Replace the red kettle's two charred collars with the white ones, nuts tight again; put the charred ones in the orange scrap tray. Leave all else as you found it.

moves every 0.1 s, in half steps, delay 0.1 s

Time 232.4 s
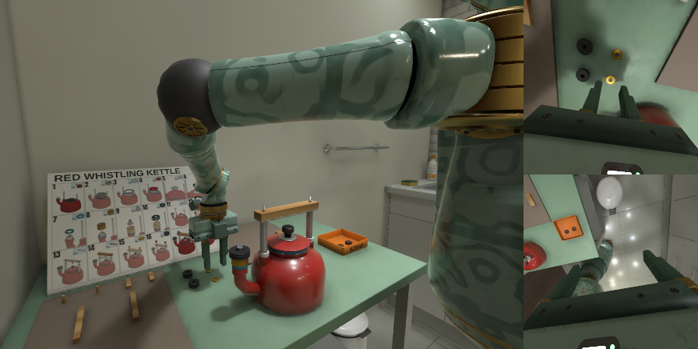C507 R625486458499600502585500553110e694435431 L470576391500600500584500554031e479484329

L500500500
hold
L500500500
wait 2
L500510500500500500497
L500522500
L500532500
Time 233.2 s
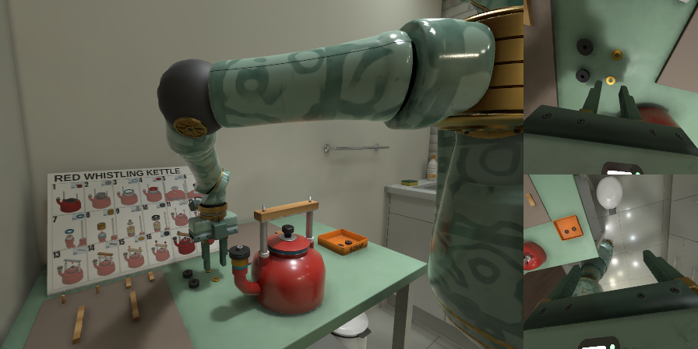C507 R625486458499600502585500553110e694435431 L470577391500600500584500554028e480486329

L500536500
L500532500
L500520500
L499508498
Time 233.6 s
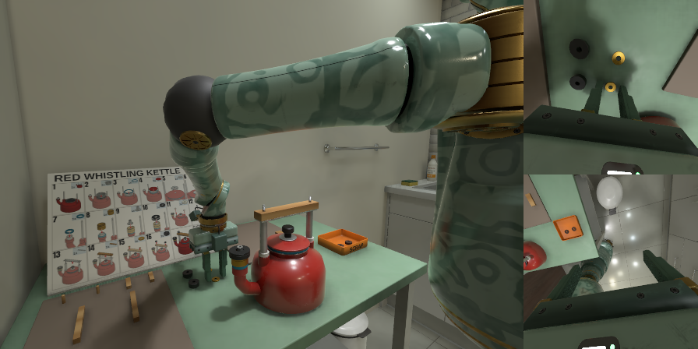C507 R625486458499600502585500553110e694435431 L470584391500600500584500554028e480489331

hold
hold
L501500497500500500496
hold
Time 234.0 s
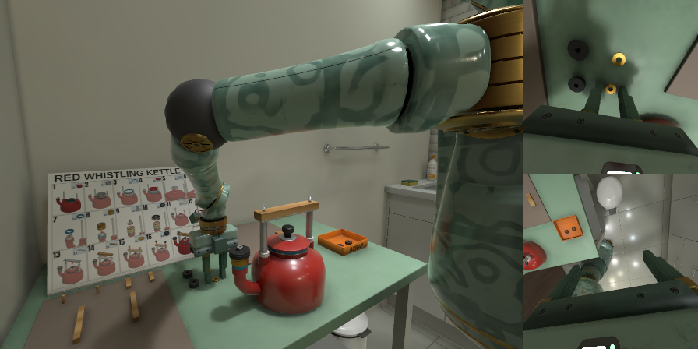C507 R625486458499600502585500553110e694435431 L470585391500600500584500554028e480489331

L500500500500500500496
hold
L500500500500500500496
hold
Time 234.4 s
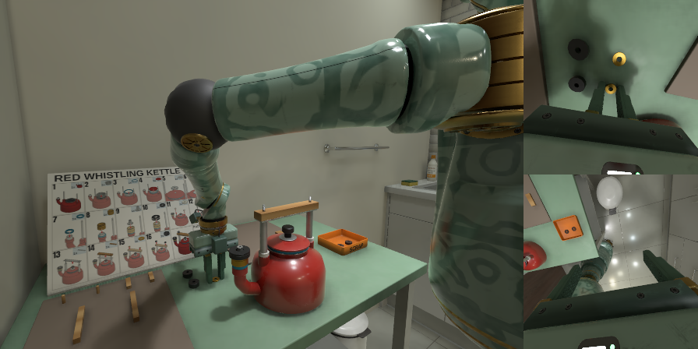C507 R625486458499600502585500553110e694435431 L470585391500600500584500554019e480489331

L500500500500500500496
hold
L502500499500500500496
hold
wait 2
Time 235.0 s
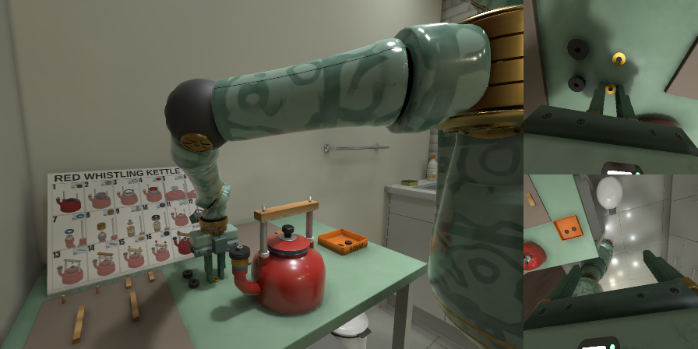C507 R625486458499600502585500553110e694435431 L470585391499600500584500554019e480489331

L500484500e499486504
L500464500
L504434499
L510414491
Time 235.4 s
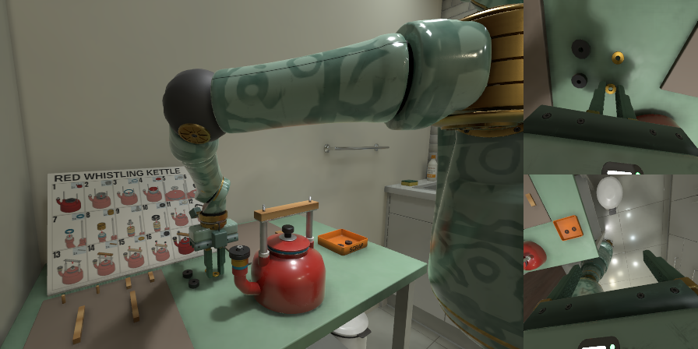C507 R625486458499600502585500553110e694434431 L470578391499600500584500554019e480485329

L517400488
L524396484497498499500
L528396483
L528396483
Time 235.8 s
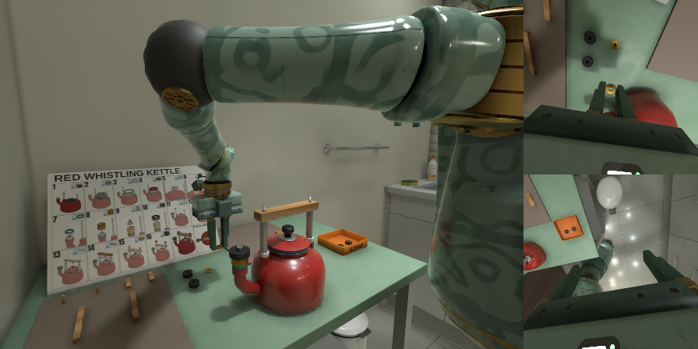C507 R625486458499600502585500553110e694434431 L475557388499600500584500555019e479474321

L528398483
L530398482499498498500
L531398479
L536402476e510458472
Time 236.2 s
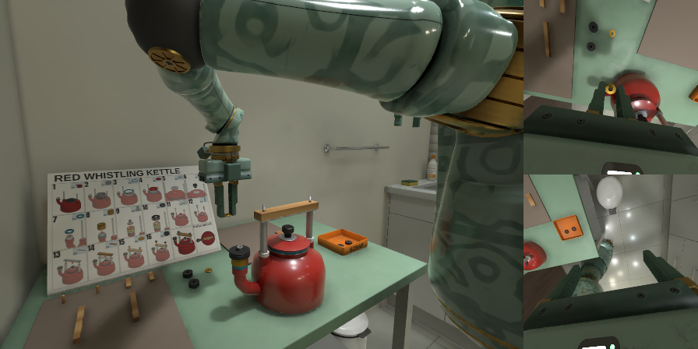C507 R625486458499600502585500553110e694434431 L481535384500600501583500556019e480466313

L549412469
L563428461498498501500
L573458451
L576484450497498499500
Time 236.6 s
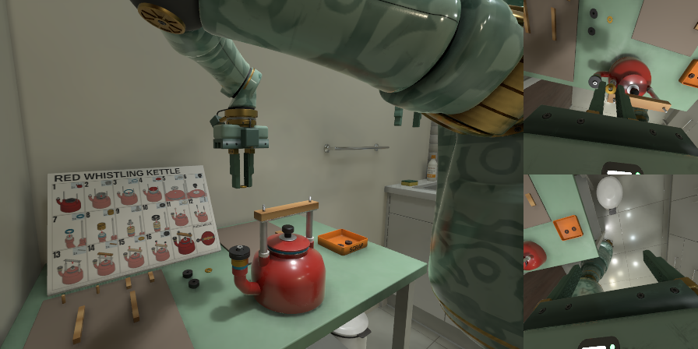C507 R625486458499600502585500553110e694434431 L493521377499600501583501556019e481461305

L555508463
L529522480
L512518492
hold
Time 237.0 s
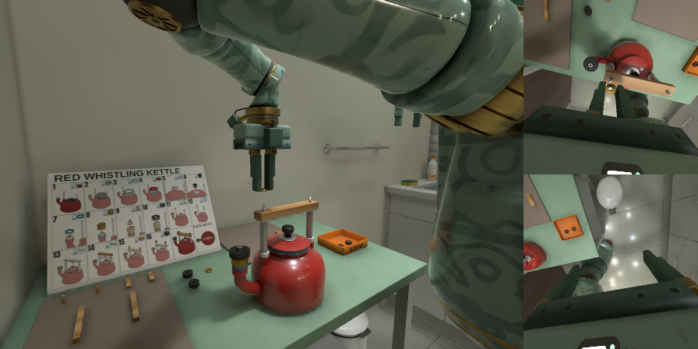C507 R625486458499600502585500553110e694434431 L500524372500600500582500557019e481463302

L502500499
hold
hold
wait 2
L500512500
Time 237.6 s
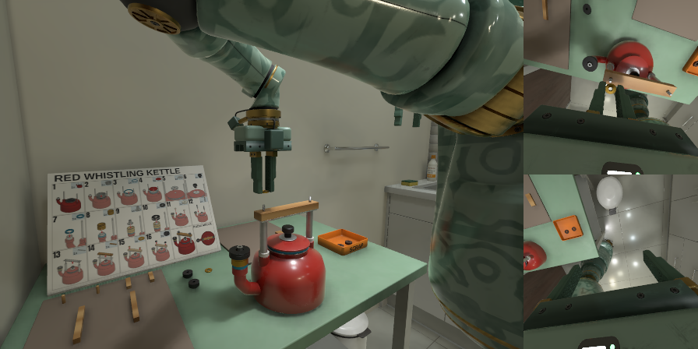C507 R625486458499600502585500553110e694434431 L501524372500600500582500557019e481463302

L500524500
L500530500
L500526500
L500520500
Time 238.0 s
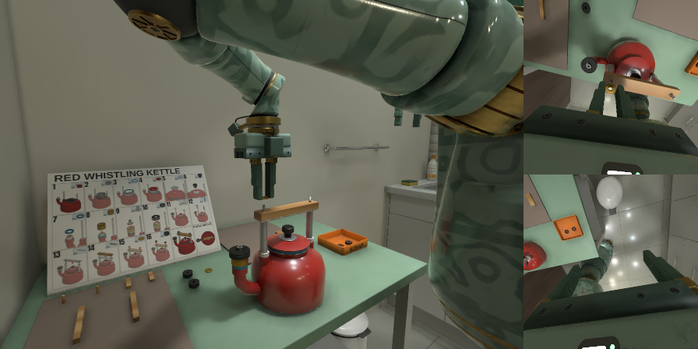C507 R625486458499600502585500553110e694434431 L501529372500600499582500557019e481465303

L499514498
hold
hold
hold
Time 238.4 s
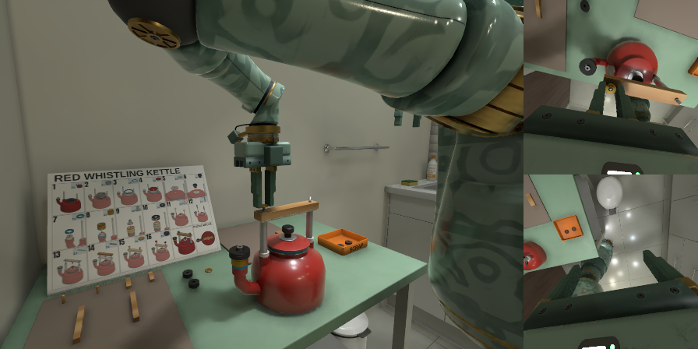C507 R625486458499600502585500553110e694434431 L500531372500600500582500557019e481466303

hold
L500506500
L500512500
L500514500
L500512500
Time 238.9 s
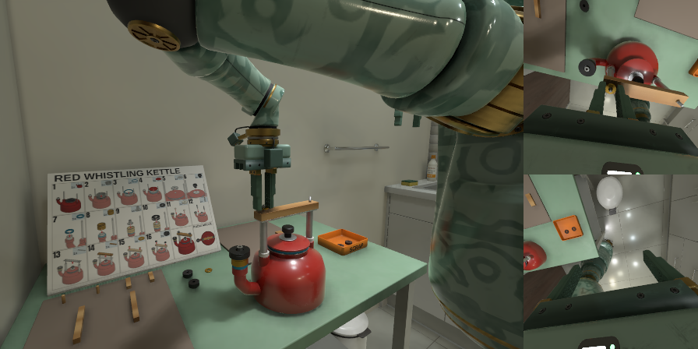C507 R625486458499600502585500553110e694434431 L500533372500600500582500557019e480467303

hold
hold
hold
L500500500
L500498500500500500510
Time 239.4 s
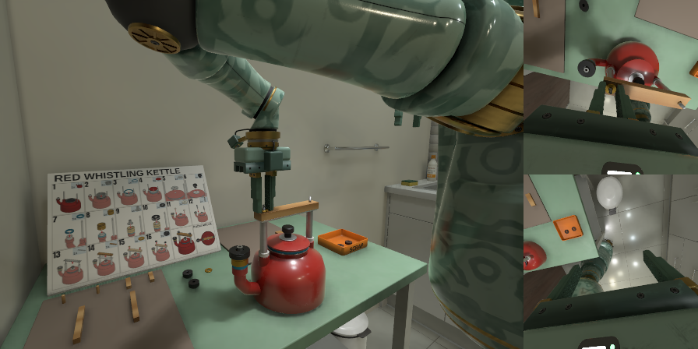C507 R625486458499600502585500553110e694434431 L500534372500600500582500557019e480467303

L500498500500500500508
hold
hold
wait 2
L502482499
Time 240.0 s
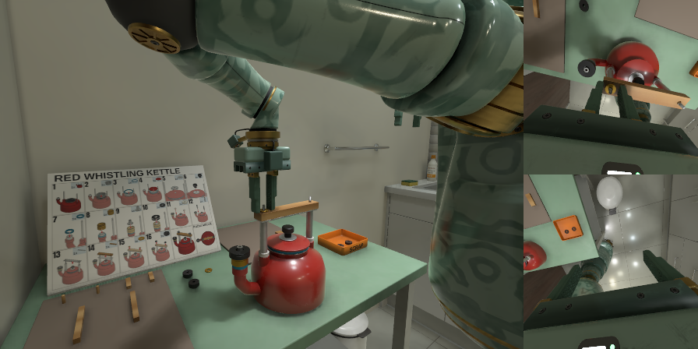C507 R625486458499600502585500553110e694434431 L500534372500600500582500557027e480467303

L498462501
L483446512
L465444528500500500505e505468515
L444470548500502500500
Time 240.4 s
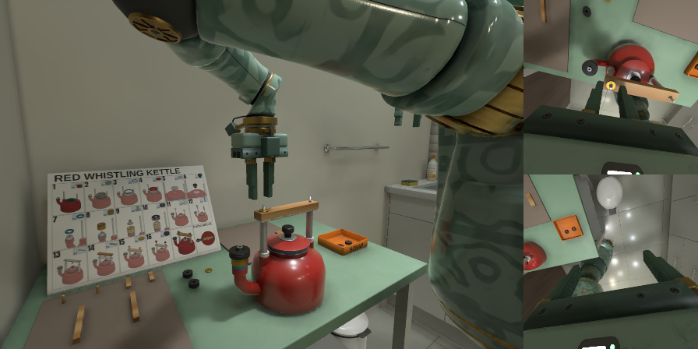C507 R625486458499600502585500553110e694434431 L497524375500600500582500557029e481463304

L429506559
L425540560
L431562554500502500500
L443580544
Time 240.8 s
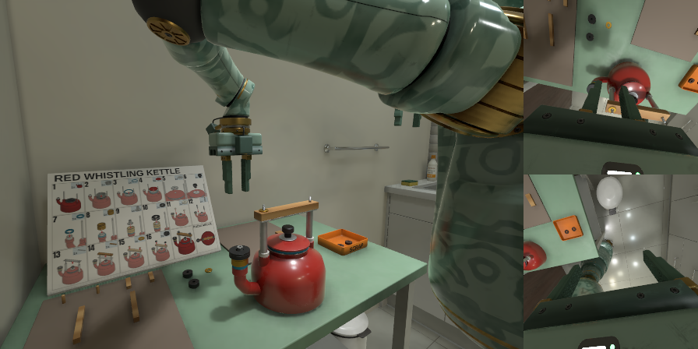C507 R625486458499600502585500553110e694434431 L482530387501600499583500556032e480463315

L453588536
L457594535
L459596534503502501500
L458598532
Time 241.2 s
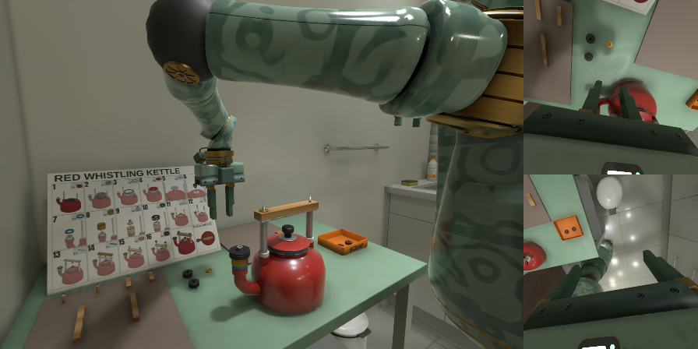C507 R625486458499600502585500553110e694434431 L473549394501600499584500555032e480471326

L458596532
L463596529
L469594522501502504500
L482576514
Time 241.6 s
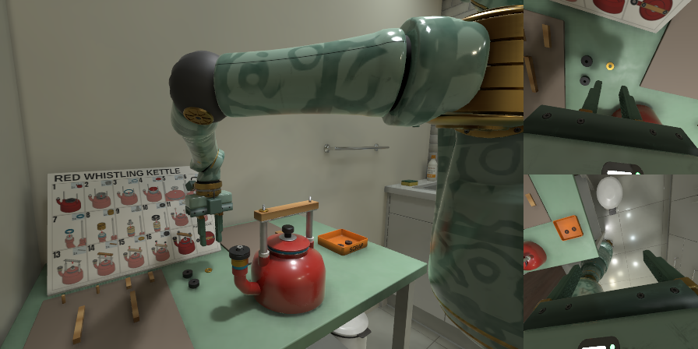C507 R625486458499600502585500553110e694435431 L465569401500600499584500554032e482483337

L492552507503500501500
L496528501
hold
hold
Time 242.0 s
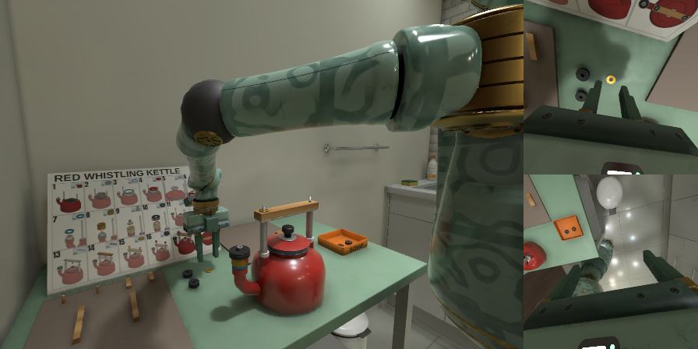C507 R625486458499600502585500553110e694435431 L463576402500600500584500554032e483488340

hold
hold
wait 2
L500510500500500500496
L500520500
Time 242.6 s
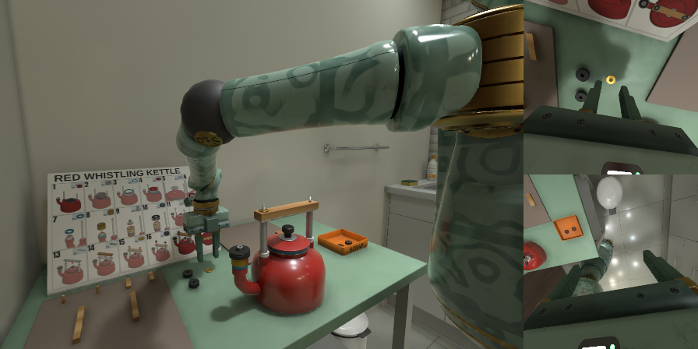C507 R625486458499600502585500553110e694434431 L463577402500600500584500554028e483488340

L500532500
L498536501
L500532500
L500520500
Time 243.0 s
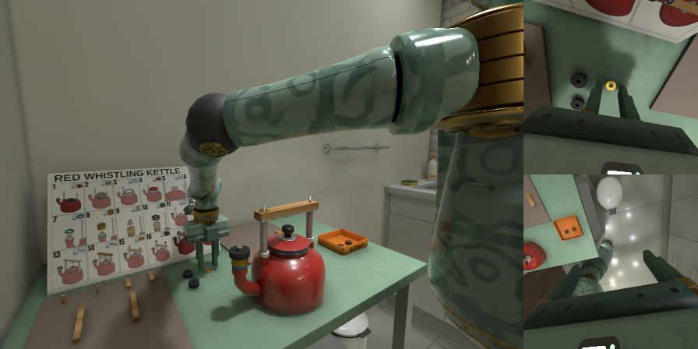C507 R625486458499600502585500553110e694435431 L463583402500600500584500554028e484492342

L500508500
hold
hold
L501500497500500500496
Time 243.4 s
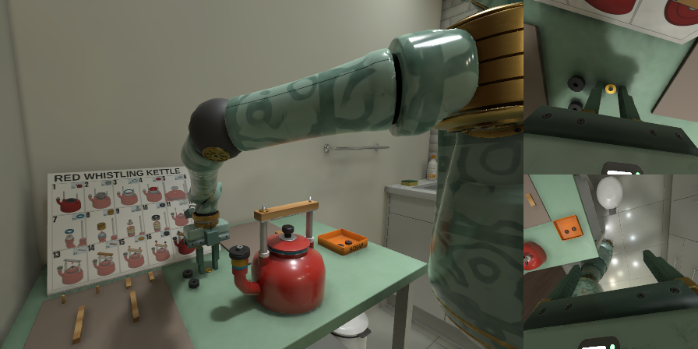C507 R625486458499600502585500553110e694435431 L463585402500600500584500554028e484493342

hold
L500500500500500500496
L500500500
L500500500500500500496
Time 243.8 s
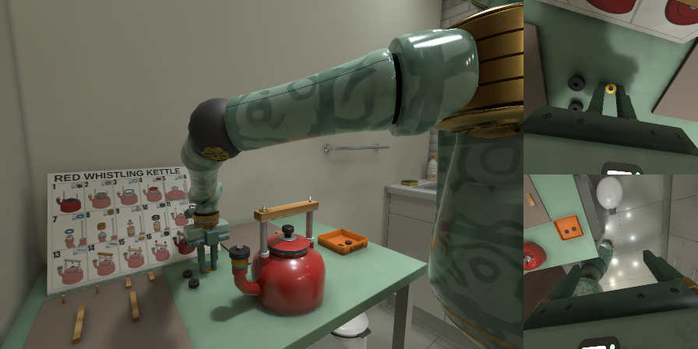C507 R625486458499600502585500553110e694435431 L463585402500600500584500554021e484493342

hold
L502500499500500500496
hold
L500500500500500500496
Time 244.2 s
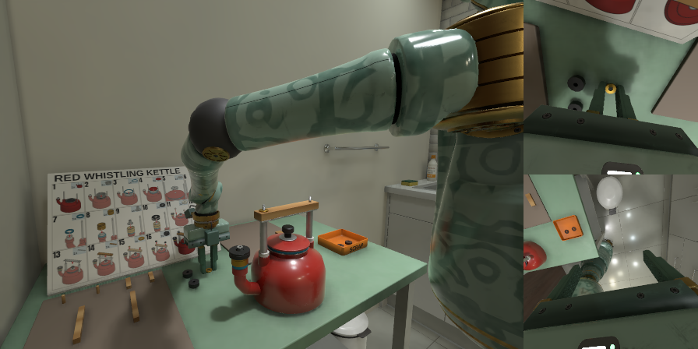C507 R625486458499600502585500553110e694435431 L464585402500600500584500554019e484493342

hold
hold
hold
L499484498e497484499
L501464497
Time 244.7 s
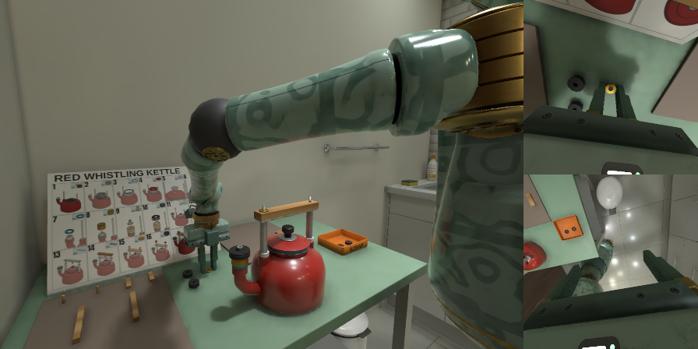C507 R625486458499600502585500553110e694434431 L463585402500600500584500554019e484492342

L508434498
L520414496
L532402494
L544402492
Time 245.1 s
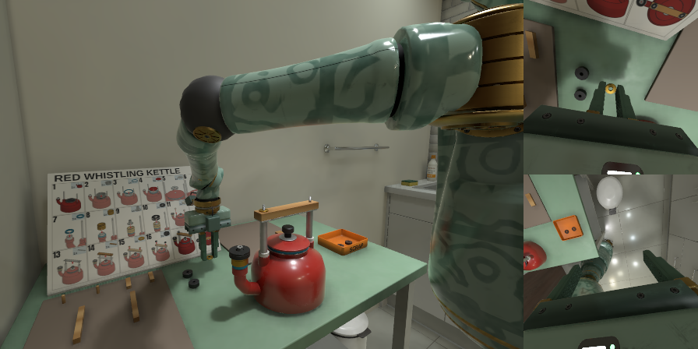C507 R625486458499600502585500553110e694434431 L466570401499600500584500554019e481481337

L549402490
L549402490
L548402491497498499500
L548402493
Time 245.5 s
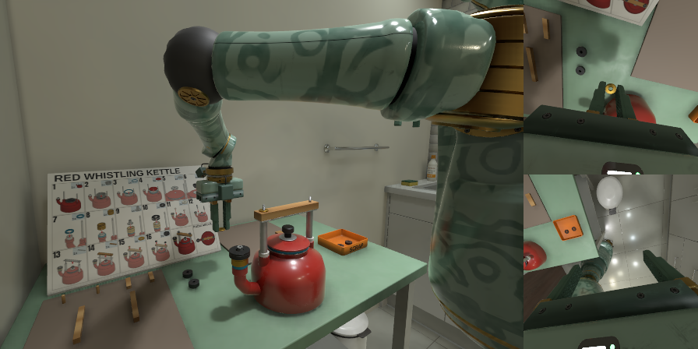C507 R625486458499600502585500553110e694434431 L476550400499600501584500554019e481470330

L550404492
L556406490e510446484
L565416487
L577428486499498498500
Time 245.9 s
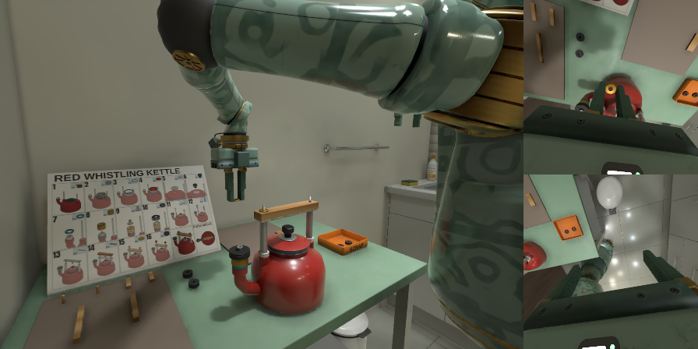C507 R625486458499600502585500553110e694434431 L485532398499600500584500555019e482462327

L589446484
L599466483
L606480483498500501500
L606488483498498501500
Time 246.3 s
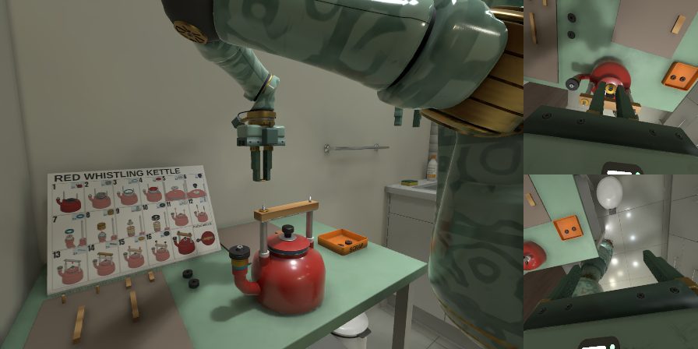C507 R625486458499600502585500553110e694434431 L505521395500600501583500556019e484455326

L603496481
L596504484
L568516489
L536524495
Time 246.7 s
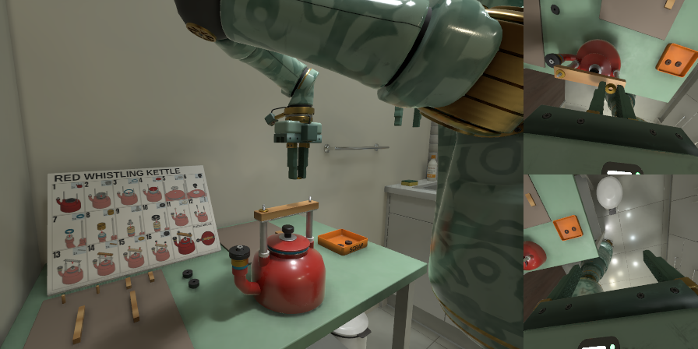C507 R625486458499600502585500553110e694434431 L526520391499600500583501556019e486454333

L514520498
hold
hold
hold
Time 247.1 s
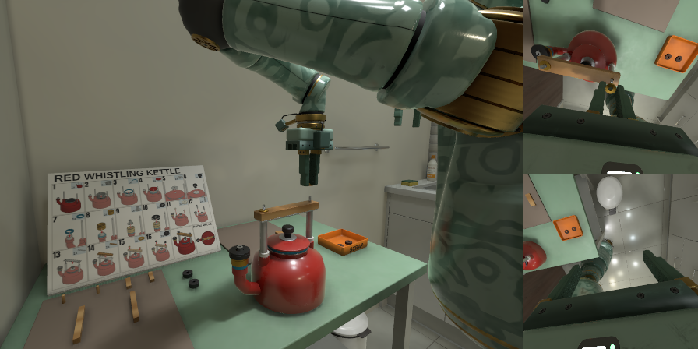C507 R625486458499600502585500553110e694434431 L528524391500600500583500556019e485455334

hold
hold
hold
L502512499
L504526501
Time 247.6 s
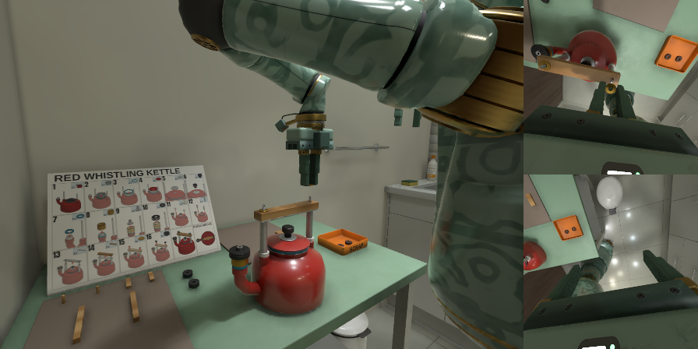C507 R625486458499600502585500553110e694434431 L528525391500600500583500556019e485456334

L504530499
L502526499
L502520499
L502514499
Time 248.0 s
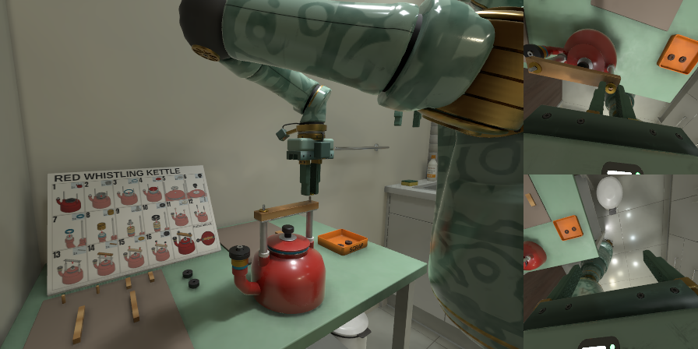C507 R625486458499600502585500553110e694434431 L529530391500600500582500557019e485459336

hold
hold
hold
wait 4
L499504498
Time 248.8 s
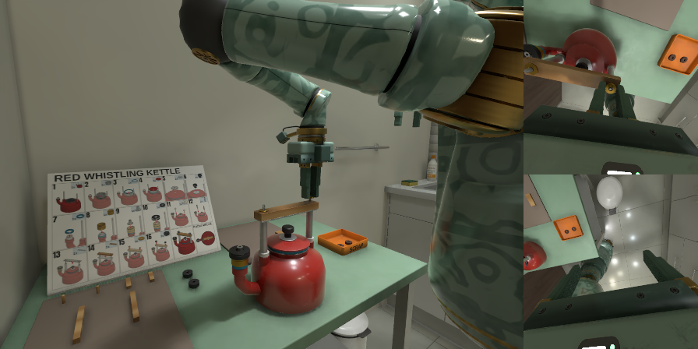C507 R625486458499600502585500553110e694434431 L529531391500600500583500556019e485459336

L499510498
L502514499
L502512499
L500508500
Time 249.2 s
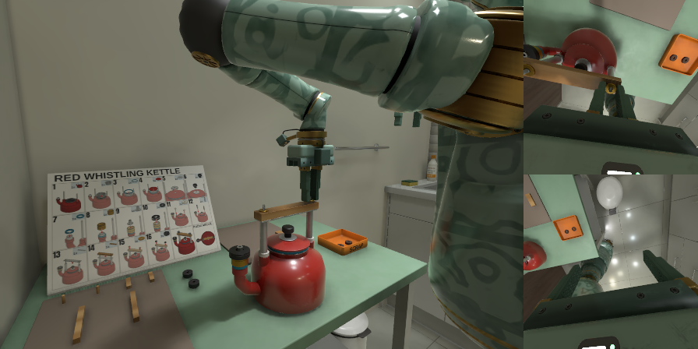C507 R625486458499600502585500553110e694434431 L529534391500600500583500556019e484460337

hold
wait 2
L499500498
L499498498500500500510
L500498500500500500508
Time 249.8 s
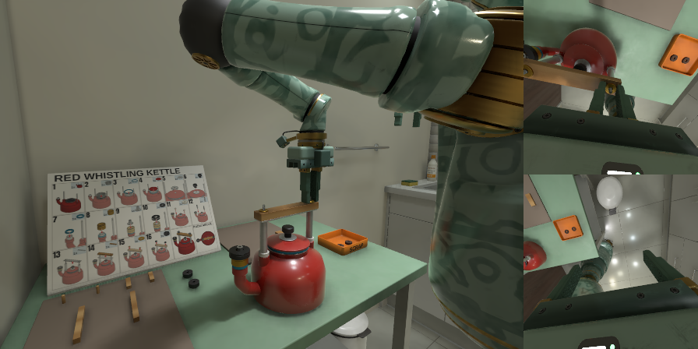C507 R625486458499600502585500553110e694434431 L529534391500600500583500556019e484461336

L502498499
hold
hold
hold
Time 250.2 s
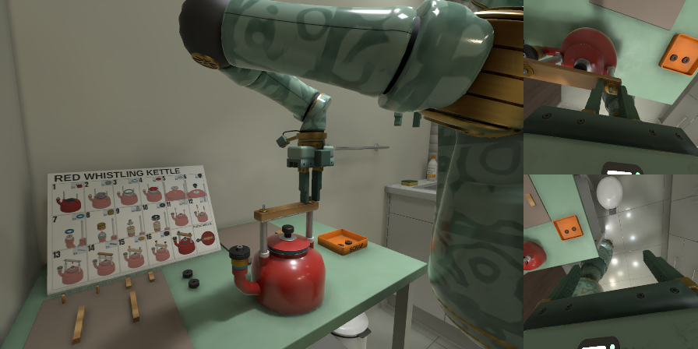C507 R625486458499600502585500553110e694434431 L529534391500600500583500556027e484460337

L500482500
L497464499e506476492
L480444498
L460438494500502500515
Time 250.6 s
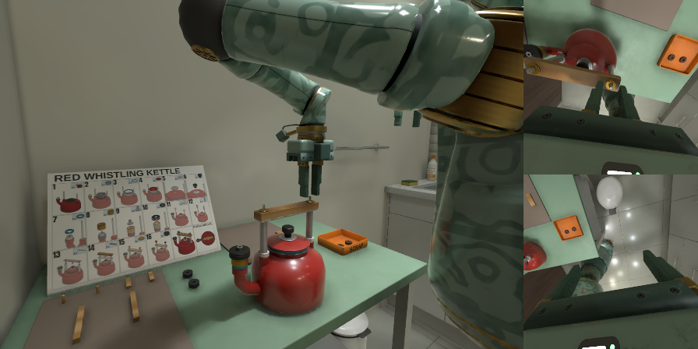C507 R625486458499600502585500553110e694434431 L528527391500600500583500556027e485456334

L430460491500504500500
L408488488500506500500
L396504490500506500500
L393506488500504500500
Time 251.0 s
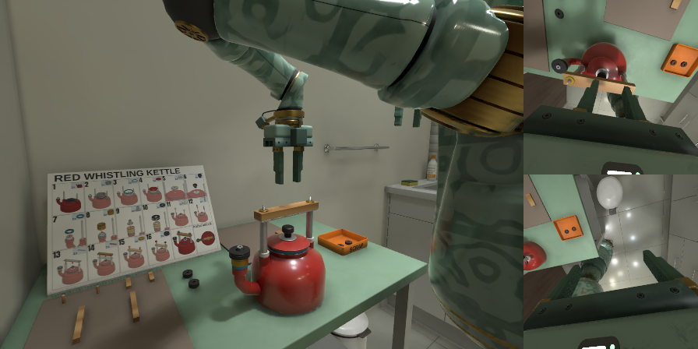C507 R625486458499600502585500553110e694434431 L513522389500600500584500554042e483456325

L396510490500506500500
L398516489
L402534490499506503500
L408552490499506503500
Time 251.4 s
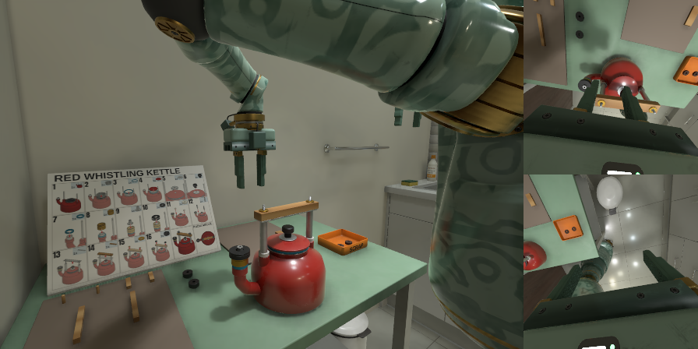C507 R625486458499600502585500553110e694434431 L488526387501600500587499550042e481461315

L422570492501506502500e494524496
L434582492501506502500
L441588494501506502500e491544505
L444592495501506502500e490552509
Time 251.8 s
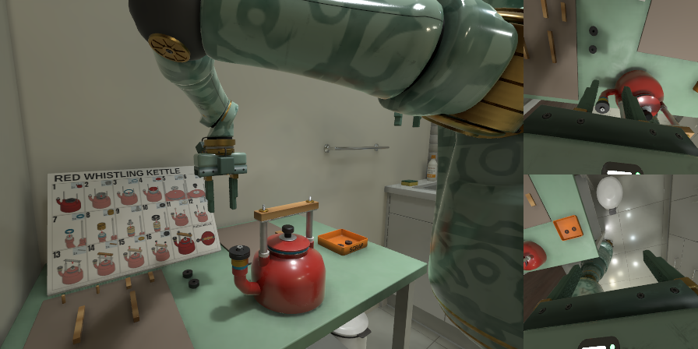C507 R625486458499600502585500553110e694435431 L474542385500600500589500546042e479468315

L443594493501506502500
L444592495501506502500
L450592495
L461588496503504501500
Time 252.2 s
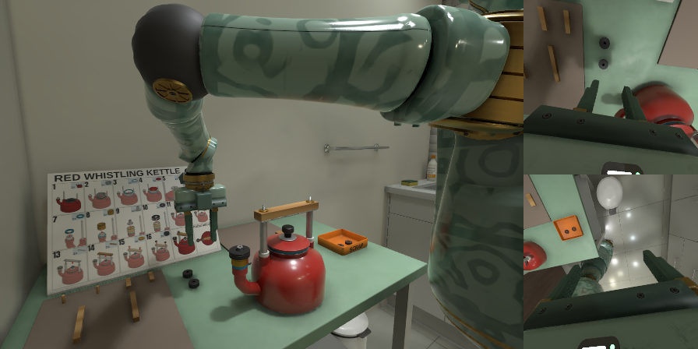C507 R625485458499600502585500553110e694435431 L462561384500600499590500543042e478477319

L476572497
L487550500
L497526499
L500508500
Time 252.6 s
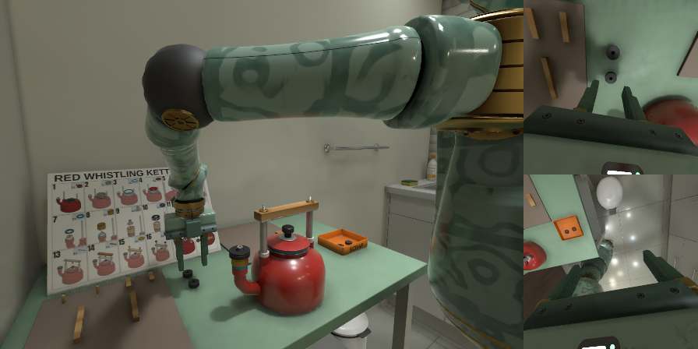C507 R625486458499600502585500553110e694435431 L458573383500600500591500542042e479483322

hold
hold
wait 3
L500512500500500500496
L498526501
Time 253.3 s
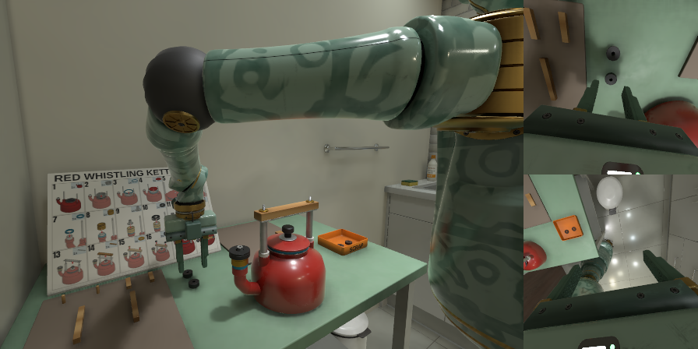C507 R625486458499600502585500553110e694435431 L459573384500600500591500542042e479484323

L499540503
L501546502
L500538500
L500524500
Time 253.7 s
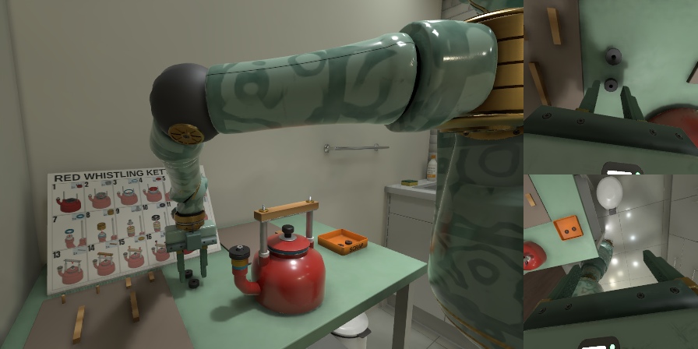C507 R625486458499600502585500553110e694435431 L458582384500600500591500542038e479489326

L500510500
hold
hold
L499500498500500500496
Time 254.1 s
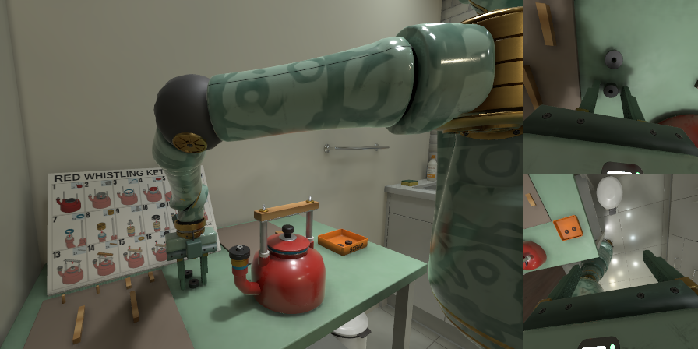C507 R625486458499600502585500553110e694435431 L458584384500600500591500542038e479489326

hold
L502500499500500500496
L502498499
L500498500500500500496
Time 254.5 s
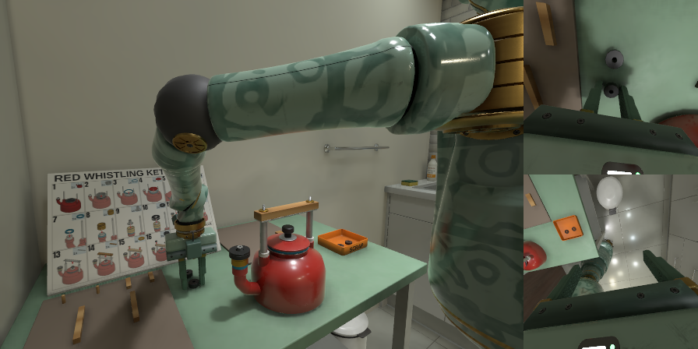C507 R625486458499600502585500553110e694435431 L458584384500600500591500542030e479489326

hold
L500500500500500500496
hold
L501500497500500500496
